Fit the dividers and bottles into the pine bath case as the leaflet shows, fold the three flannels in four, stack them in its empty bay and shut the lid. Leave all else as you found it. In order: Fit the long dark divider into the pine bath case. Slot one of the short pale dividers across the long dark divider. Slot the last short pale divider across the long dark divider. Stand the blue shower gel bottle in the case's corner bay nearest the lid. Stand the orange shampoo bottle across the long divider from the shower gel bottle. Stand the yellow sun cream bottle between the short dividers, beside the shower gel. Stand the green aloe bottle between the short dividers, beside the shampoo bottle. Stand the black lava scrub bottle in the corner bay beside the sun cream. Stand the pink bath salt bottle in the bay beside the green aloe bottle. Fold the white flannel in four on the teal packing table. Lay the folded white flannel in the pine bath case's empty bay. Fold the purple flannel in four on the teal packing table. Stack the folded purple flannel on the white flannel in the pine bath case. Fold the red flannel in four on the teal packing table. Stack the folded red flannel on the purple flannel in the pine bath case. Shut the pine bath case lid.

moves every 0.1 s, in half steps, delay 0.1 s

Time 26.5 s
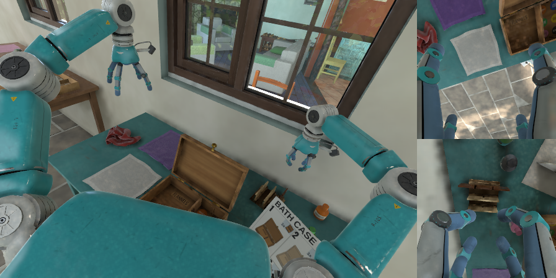C537 R595632387500600500401500487042t500473623i528500623m500528623r472500623e613583317 L437576414500600499598500479126t500573623i573500623m500427623r427500623e396555364

R501600501500506500500e503534508
R501602501500506500500
R501598501500506500500
R503594500500506500500
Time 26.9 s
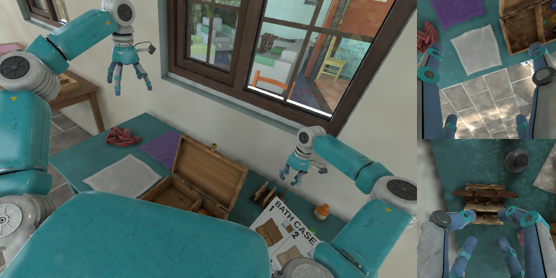C537 R596654388500600500400500492042t500473623i528500623m500528623r472500623e614591318 L437576414500600499598500479126t500573623i573500623m500427623r427500623e396555364

R501584501
R501568501503504500500
R500550500
R501532499500502500500
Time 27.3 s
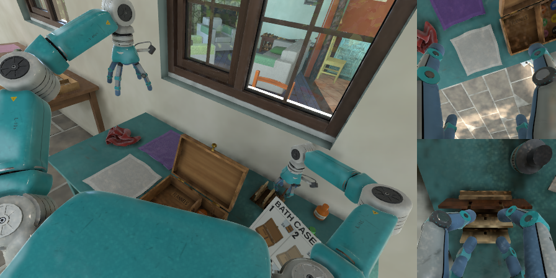C537 R596672389500600500400500495042t500473623i528500623m500528623r472500623e613600320 L437576414500600499598500479126t500573623i573500623m500427623r427500623e396555364

R500516500
hold
R500498497
hold
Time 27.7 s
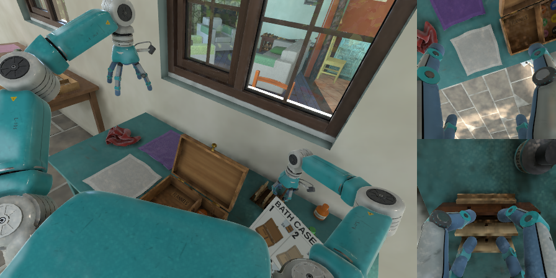C537 R596678389500600500400500496042t500473623i528500623m500528623r472500623e613603321 L437576414500600499598500479126t500573623i573500623m500427623r427500623e396555364

hold
R499500499
R499506499
R500514500
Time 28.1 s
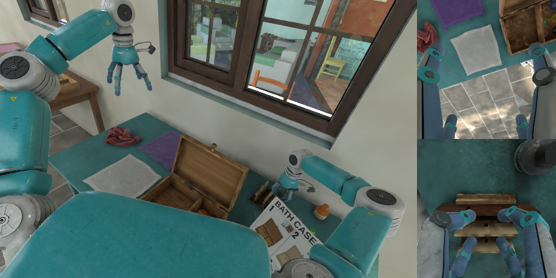C537 R596678389500600500400500496042t500473623i528500623m500528623r472500623e613603321 L437576414500600499598500479126t500573623i573500623m500427623r427500623e396555364

R501522499
R500534497
R499540499e493516507
R499536499
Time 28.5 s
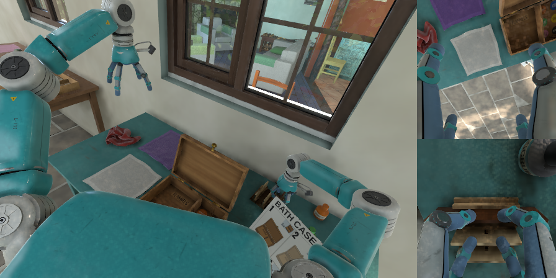C537 R596684388500600500400500496042t500473623i528500623m500528623r472500623e612606321 L437576414500600499598500479126t500573623i573500623m500427623r427500623e396555364

R499526499
R500518497500502500500
R500510497
hold
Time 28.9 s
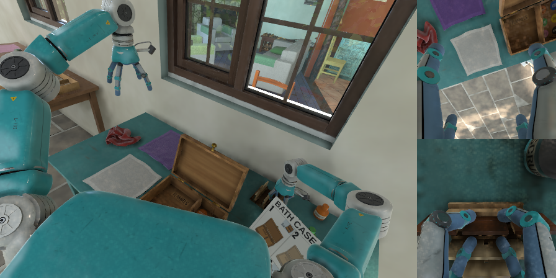C537 R596690389500600500400500497042t500473623i528500623m500528623r472500623e611609323 L437576414500600499598500479126t500573623i573500623m500427623r427500623e396555364

R500498500
hold
hold
Rt500504500i496500500m500496500r504500500
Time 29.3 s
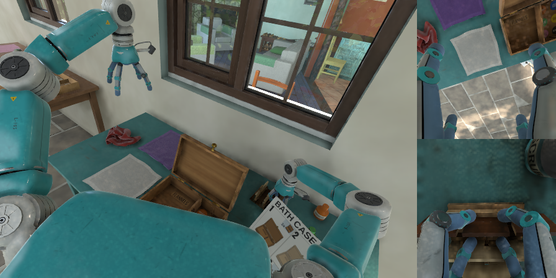C537 R596691389500600500400500497042t500473623i528500623m500528623r472500623e611609323 L437576414500600499598500479126t500573623i573500623m500427623r427500623e396555364

Rt500505500i495500500m500495500r505500500
R500498497t500505500i495500500m500495500r505500500
Rt500505500i495500500m500495500r505500500
Rt500505500i495500500m500495500r505500500
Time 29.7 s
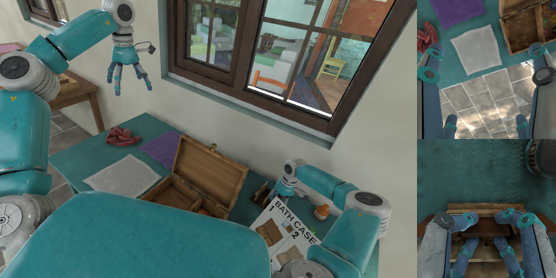C537 R596691389500600500400500497033t500477623i524500623m500523623r476500623e611609323 L437576414500600499598500479126t500573623i573500623m500427623r427500623e396555364

Rt500505500i495500500m500495500r505500500
Rt500505500i495500500m500495500r505500500
Rt500505500i495500500m500495500r505500500
Rt500505500i495500500m500495500r505500500
